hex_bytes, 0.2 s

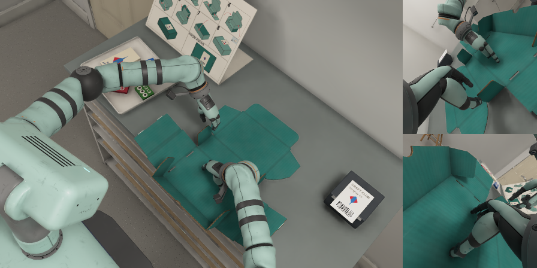R 79 1099 520, -1 100 1, -58 -1 82, 61, tips 13 -11 102, 13 87 104, 5 37 63. L 65 1021 676, 5 100 5, -70 0 71, 18, tips 13 -18 104, 13 -60 106, 6 -37 62. Base. Camera 1110, 3 85 53, 100 -4 0

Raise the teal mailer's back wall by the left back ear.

8038047FF8008008006EA8008008008008008008008008008038047FF800800800C70800800800800800800800800800800800800
